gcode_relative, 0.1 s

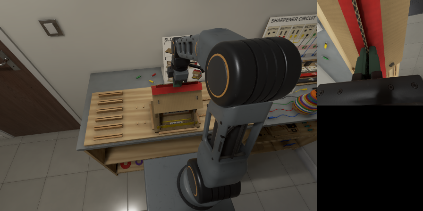R 465 5 260, 1 0 -100, -100 1 -1, 3. Base. Head -8 55. Camera 11 156 753, 57 -8 -82, -14 -99 0

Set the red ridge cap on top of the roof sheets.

G91 G1 X0.5 Y0.0 Z-2.0 A0.0 B0.0 C0.0 S0.0
